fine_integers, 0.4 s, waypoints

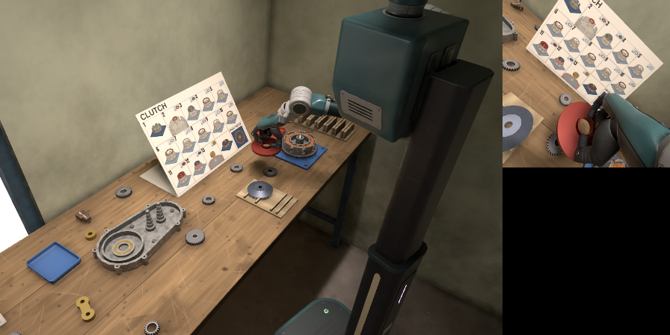R 461 -35 106, -1 0 -100, 94 35 -1, 21, tips 17 22 107, 17 70 108, 7 45 62, -10 42 56, -22 42 51. Base. Camera -354 730 861, 60 -52 -61, -64 -77 2
46095,-3526,10636,-17854,-25782,127,2063,1694,2206,10683,1684,7006,10773,666,4531,6249,-1049,4233,5593,-2200,4161,5066,0,0,0

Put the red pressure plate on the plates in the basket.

46436,-17013,10113,-21179,-23177,179,557,1658,2927,10431,1799,6199,10508,672,4451,6302,-1070,4256,5567,-2160,4160,5060,-2,2,1
